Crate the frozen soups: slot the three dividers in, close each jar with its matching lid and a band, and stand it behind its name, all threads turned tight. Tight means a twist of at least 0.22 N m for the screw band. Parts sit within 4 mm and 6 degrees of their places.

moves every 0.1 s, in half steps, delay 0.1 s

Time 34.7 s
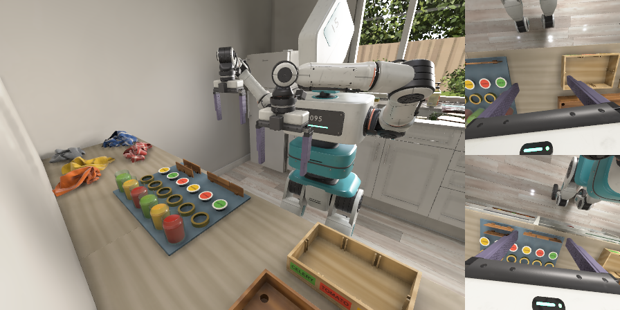C525 R495565479500600500576500435128e509513552 L533579389500600500576500435128e607521381

hold
R500494500 L500494500
R500480500e500482500 L500480500e500482500
R500464500e500464500 L500464500e500464500
R500454500e502456499 L500454500e500456500
R500454500e502456499 L500452500e499458503
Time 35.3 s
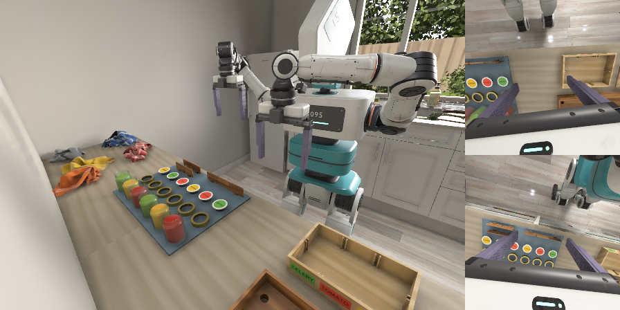C525 R495557479500600500576500435128e509506551 L533572389500600500576500435128e607514381

R500456500e500458500 L500456500e499458503
R500460500e498460501 L500462500e500460500
R500472500e496464501 L500472500e500464496
Le500480496
hold
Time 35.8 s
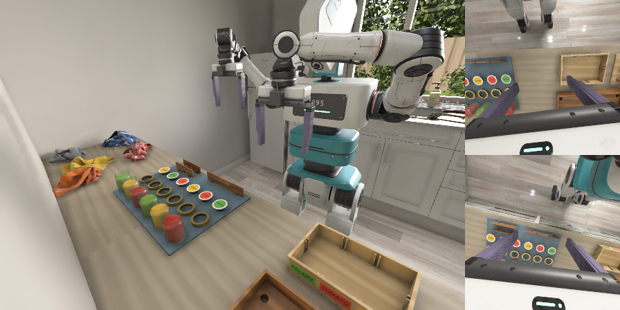C525 R495549479500600500576500435128e509496552 L533563389500600500576500435128e607504380

hold
hold
hold
hold
B500500504
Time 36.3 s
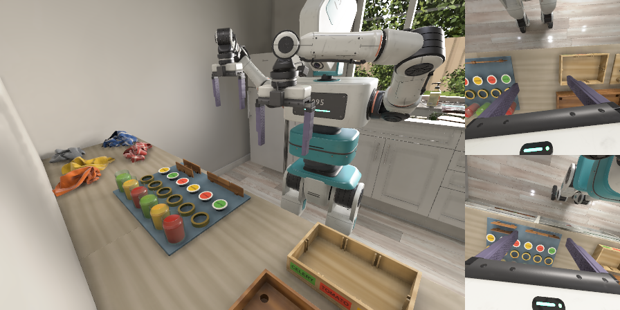C525 R495549479500600500576500435128e509497552 L533563389500600500576500435128e607505380

B500500510
B500500517
B500500523
R501500497 B500500529
L502500499 B500500535
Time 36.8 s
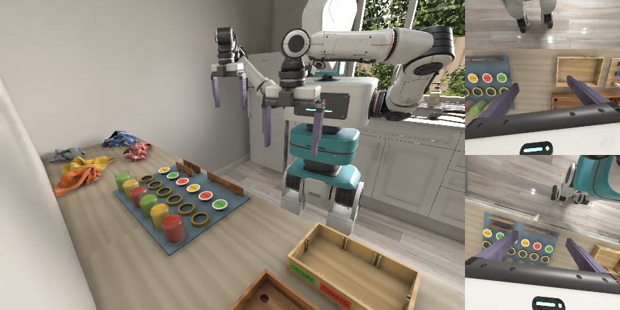C525 R496549471500600500580500440128e504497544 L540563384500600500580500441128e614505381

B500500541
B500500547
B500500552
B500500557
B500500562
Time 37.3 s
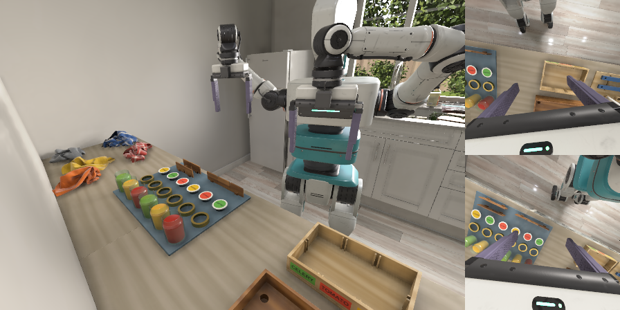C525 R500549451500600500590500457128e494496524 L560563374500600500590500457128e634505384

L502500499 B500500566
B499500569
B499500573
B500500576
R501500497 B500500578
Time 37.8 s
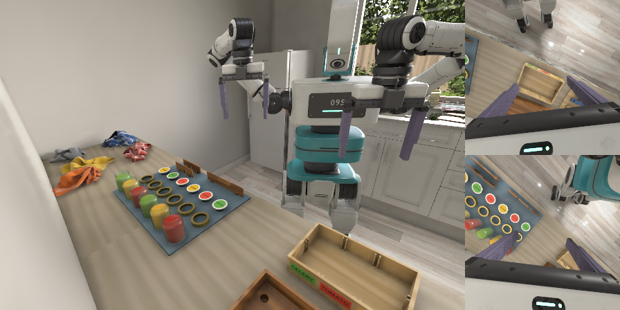C525 R513549423500600500599500483128e487496492 L591563366500600500599500483128e660505396

R501500497 B500500580
B500500581
B500500582
B500500582
B500500582
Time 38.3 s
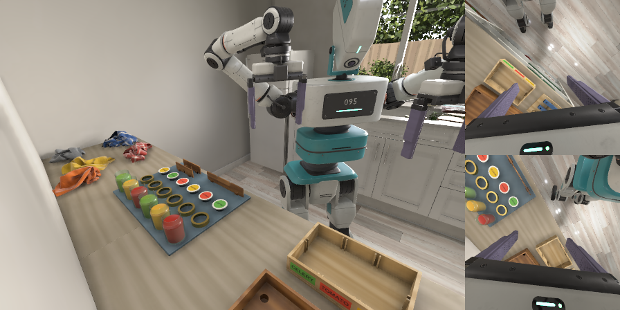C525 R536549397500600500599500515128e490496455 L629563367500600500599500515128e684505417

B500500581
B500500580
B499500579
B499500577
B500500573
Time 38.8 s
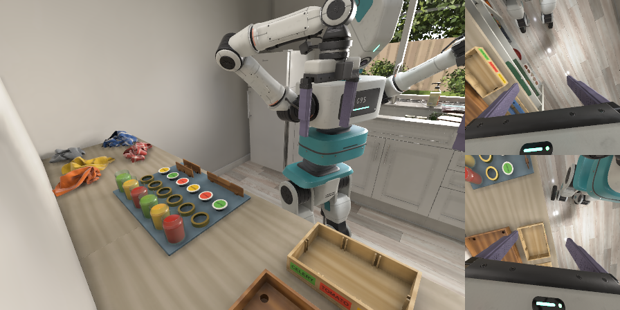C525 R565549380500600500590500544128e504496421 L663563380500600500590500544128e700505445

B500500570
B500500567
B500500563
R498500501 B500500558
B500500553
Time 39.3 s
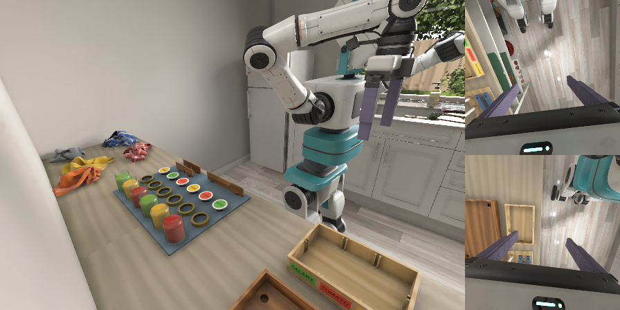C525 R593549374500600500576500565128e523496397 L687563398500600500576500566128e707505470

B500500548
B500500542
L499500498 B500500536
B500500530
B500500525
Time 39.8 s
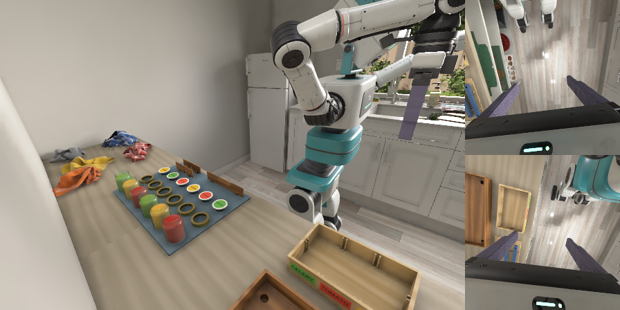C525 R611549373500600500564500577128e537496386 L700563412500600500564500577128e707505486

B500500518
R497500499 L497500499 B500500511
L497500499 B500500505
B497500501
B491500499
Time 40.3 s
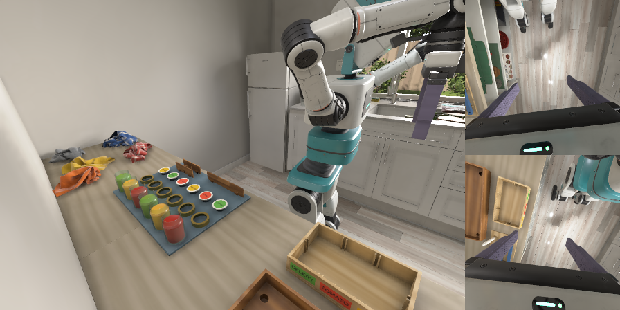C525 R613549373500600500561500579128e541497383 L702563415500600500561500579128e707505490

B484500498
R497498503 B477500496
B470500495
B463500495
B457500495
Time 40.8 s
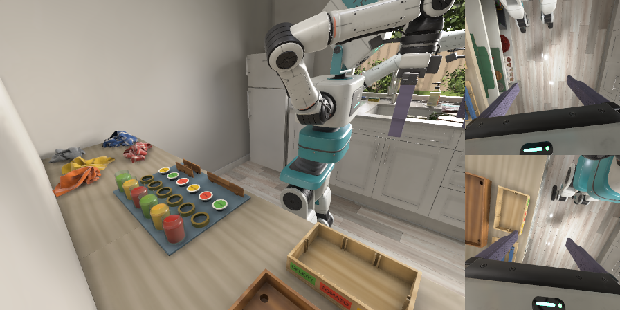C525 R599549383500600500563500578128e528497393 L687563424500600500563500578128e696505497

B452500493
B447501492
B443501492
B439500492
B436500491
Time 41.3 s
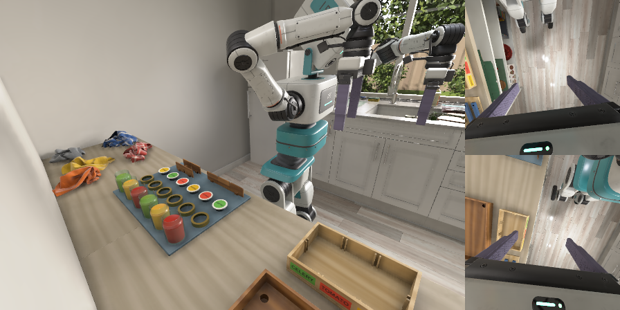C525 R574549401500600500565500576128e502497414 L664563439500600500565500576128e672505513

B433501490
B431501490
B430501490
B430501490
B431500490
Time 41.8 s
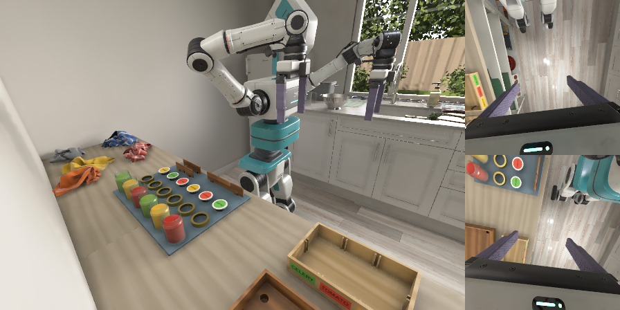C525 R541549427500600500568500574128e469497443 L632563461500600500568500574128e643505535

B432500490
B434501491
B436501491
B440500491
B444500492
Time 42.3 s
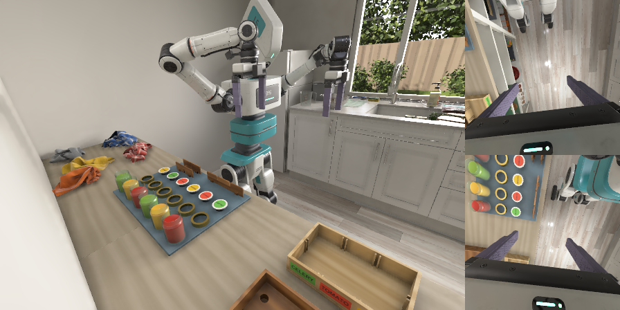C525 R510549452500600500570500571128e439497470 L603563483500600500570500571128e617505556

B448500493
B453501493
B459501494
B465500495
B471500496
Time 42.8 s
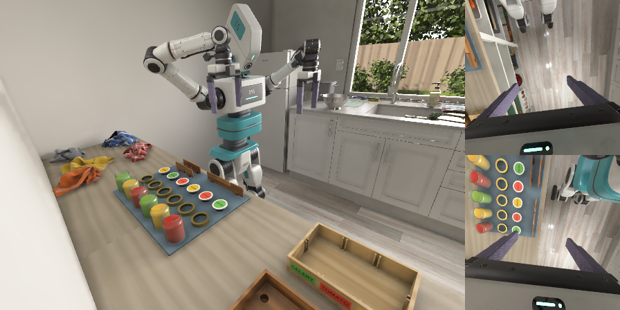C525 R490549470500600500572500569128e419497490 L583563499500600500572500569128e599505572

B478500497
B486500498
B493500499
hold
hold
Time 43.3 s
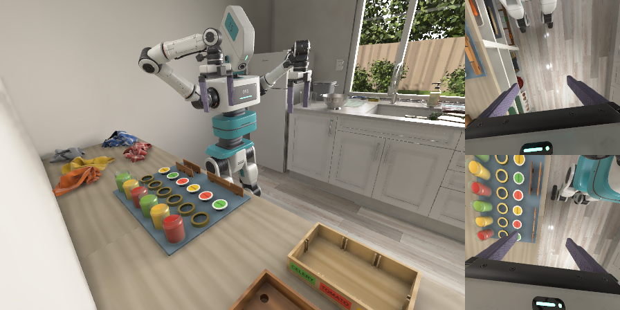C525 R484549475500600500573500569128e414497496 L578563503500600500573500569128e594505576

hold
hold
hold
R499500498
R493504494500502500500
R480512488500506500500
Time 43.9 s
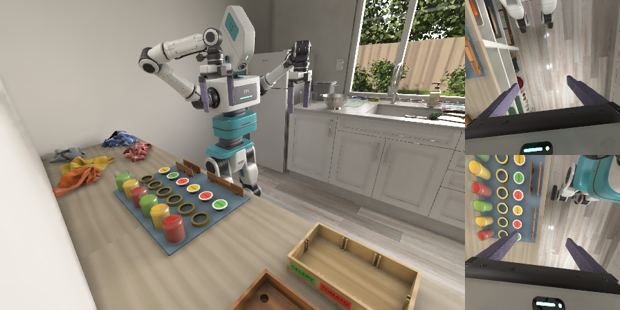C525 R484549474500600500573500568128e413497496 L578563503500600500572500569128e594505576

R469522482499510498500
R461532477501514497500e463538498
R454542475503514497500e460548496
R454554475504514499500e458560493
R459566477502512499500
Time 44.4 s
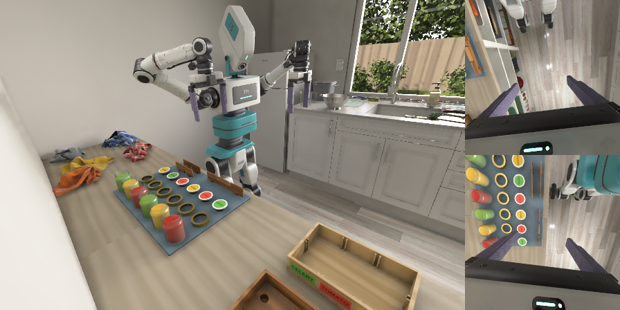C525 R473560468503600502581497559128e403510494 L578563503500600500573500569128e594505576

R467574483504510500500
R479578491e477580475
R493580498503500501500e488586468
R507578502503496501500e502584463
R519572505501492502500e512578461
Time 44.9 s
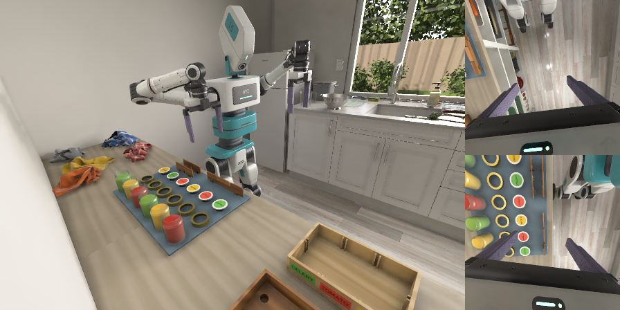C525 R469581466503600505582494556128e398533486 L578563503500600500573500569128e594505576

R529564508499488503500e521568460
R534554510497486503500e528556461
R534544510494486502500
R532532509494488502500e526538473
R526522507494490502500e525526477 Le500496500
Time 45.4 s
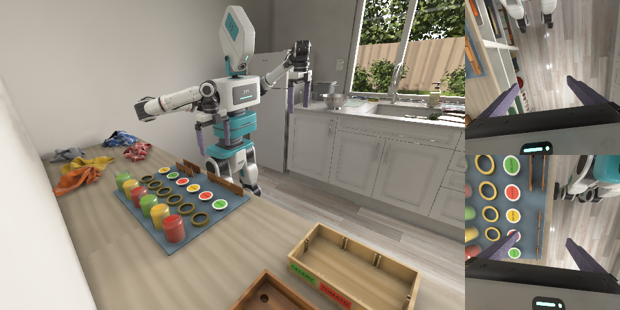C525 R478595469500600502575498566128e406548476 L578563503500600500573500569128e594504576

R519516505496492500500
R512508502497496499500
R505502502500498500500
hold
hold
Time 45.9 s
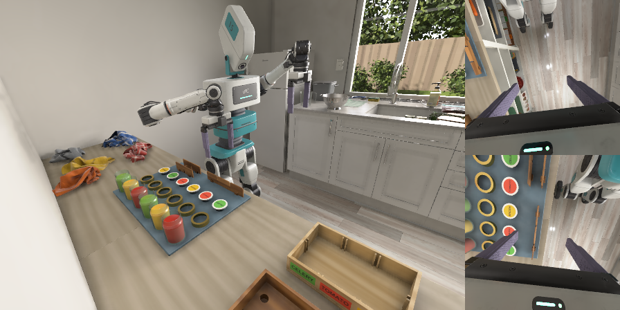C525 R481597469500600500572500569128e409550474 L578563503500600500573500569128e594504576

hold
R498484501
R497474497500500500460
R494506490500500500460
R488550481500498500460
R483576479
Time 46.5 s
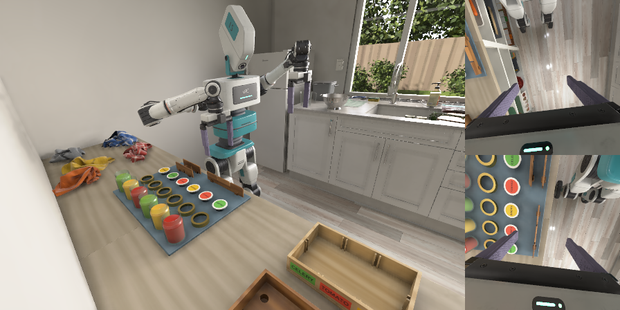C525 R480597468500600500572500569128e406549476 L578563503500600500573500569128e594504576

R486582480499500498460
R490564485497500499460
R494540491498500501460
R499518496500500500466
hold
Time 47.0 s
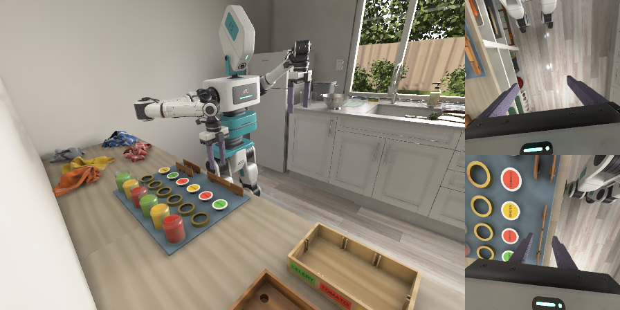C525 R477614464500600500572500570033e403545479 L578563503500600500573500569128e594504576

R500500500
hold
R500502500
R501512497
R504524494
R506544493
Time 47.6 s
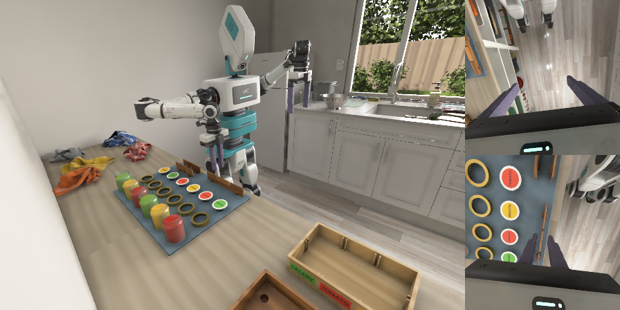C525 R477617463500600500572500570028e404546478 L578563503500600500573500569128e594504576

R508558493
R506556493
R501548497
R500536500497498499500
R500524500497498499472
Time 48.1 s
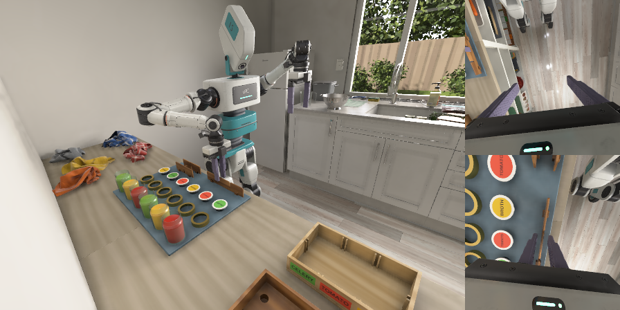C525 R478630462500600500572500570028e405550477 L578563503500600500573500569128e594504576

R500512500500500500500
R500506500
hold
hold
hold
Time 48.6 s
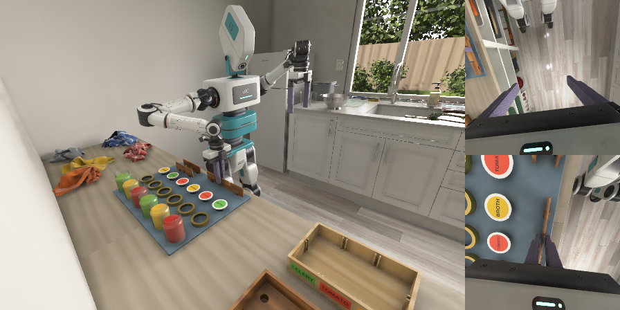C525 R478633462500600500571500570004e406551477 L578563503500600500573500569128e594504576

hold
hold
R502482499
R501462497500504500500
R506448489500520500500
R514444475500540500500
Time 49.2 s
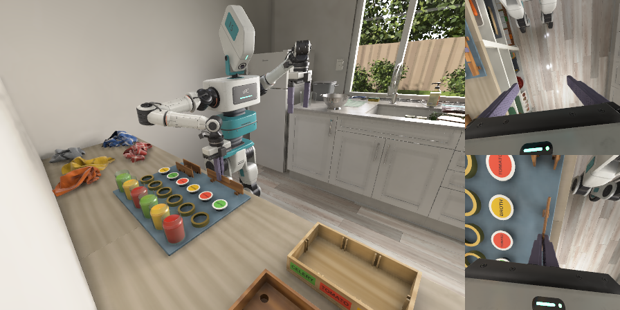C525 R479626461500600499576500565004e405550477 L578563503500600500573500569128e594504576

R522460457500566500500
R527480444500586500500e537536473
R530490439500594500500e542532471
R532490438500596500500e545530472
R532490440499596498500e546532475
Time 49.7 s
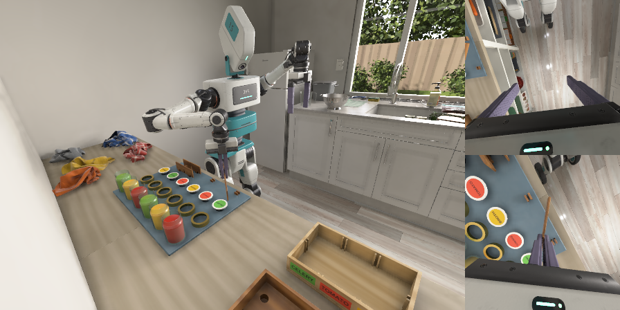C525 R486619446500600500600500492004e416558470 L578563503500600500573500569128e594505576

R530490439497596499500e547528477
R530490439498596501500
R532488438500596500500
R532488438499596498500
R530490439497596499500
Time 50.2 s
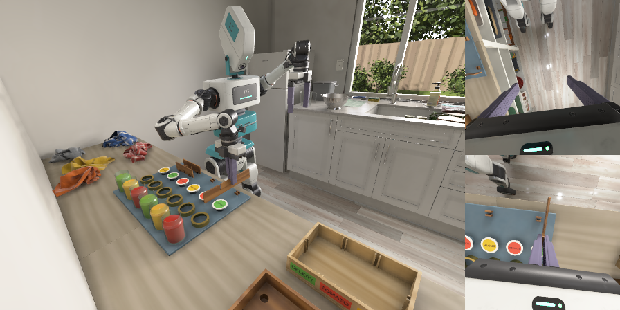C525 R495616429500600501553501415004e430565463 L578563503500600500573500569128e594505576

R530490439498596501500
R532488438498596501500
R532488438498596501500
R530490441497594499500
R526492447497584499500
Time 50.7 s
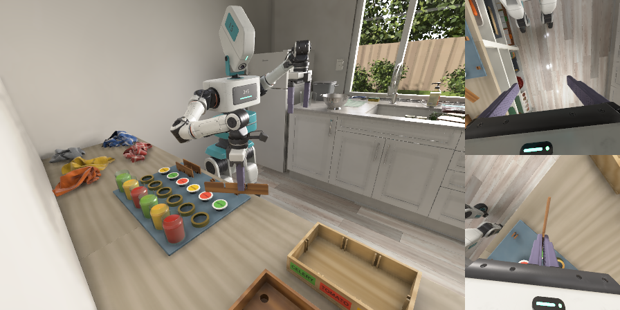C525 R504613412500600501464501407004e449565459 L578563503500600500573500569128e594505576

R521492455498570501500
R515494468498548501500
R511496479497530499500
R505498490497514499500
R501498497498504501500
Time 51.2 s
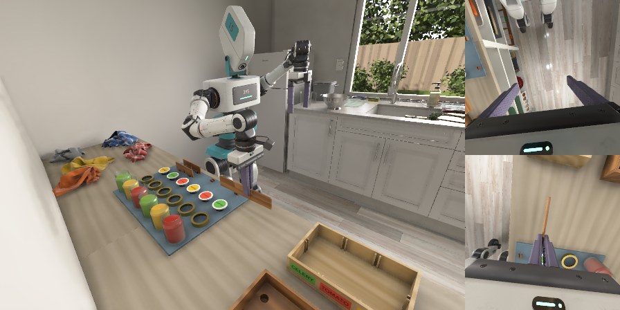C525 R508611405500600500429500430004e458563458 L578563503500600500573500569128e594505576

hold
hold
B501500500
B506500500
B515500500
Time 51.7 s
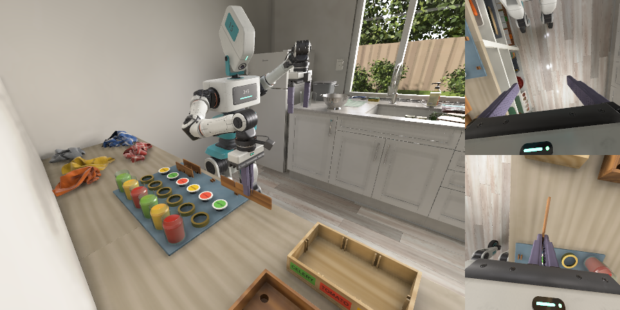C525 R508611404500600499429500430004e458563457 L578563503500600500573500569128e595505575

B525500500
B535500500
B543500500
B551500500
B557500500
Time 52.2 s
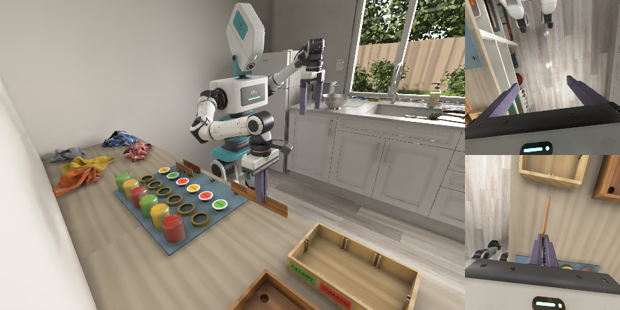C525 R522611389500600499429500430004e473563442 L592563488500600500573500569128e609505560

B561500500
B564500500
B566500500
B565500500
B563500500
